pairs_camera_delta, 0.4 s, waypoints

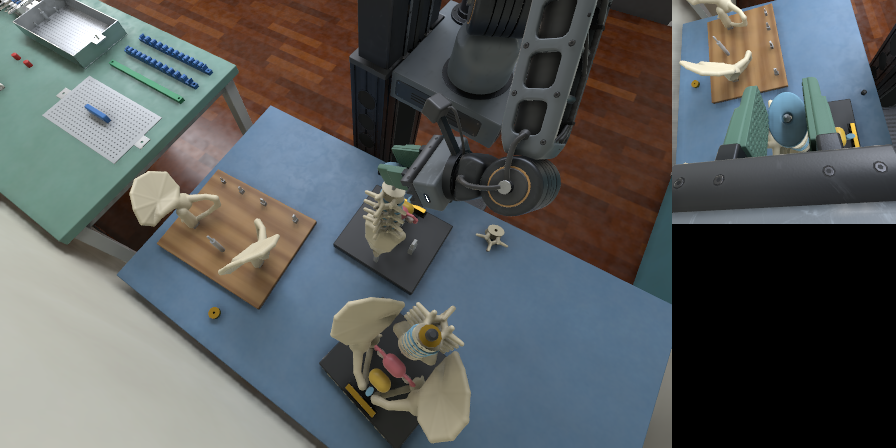R 95 -93 540, -67 -24 70, 58 -76 29, 31. Base. Camera 868, -7 -40 -91

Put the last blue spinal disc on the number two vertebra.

position x=+3 y=+18 z=+38 rotation rx=+0.3 ry=+0.0 rz=-0.4 grip=-31 | base forward=+0 left=+0 turn_left=+0.0
